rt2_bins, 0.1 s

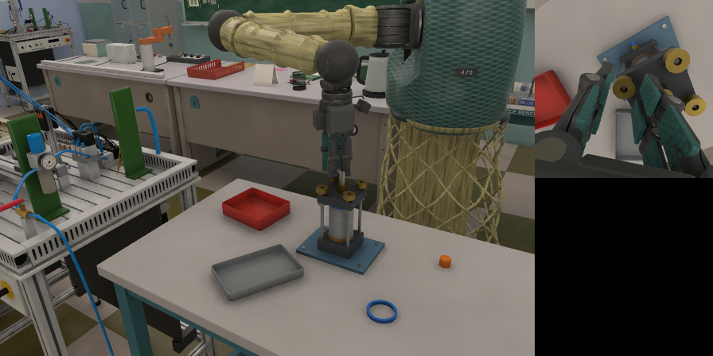R 671 -342 197, -1 0 -100, 93 38 -1, 30. Base. Camera 1600 -281 607, -88 -21 -43, -21 98 -5

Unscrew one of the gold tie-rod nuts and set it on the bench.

0 128 129 124 127 126 115 187 128 128 128
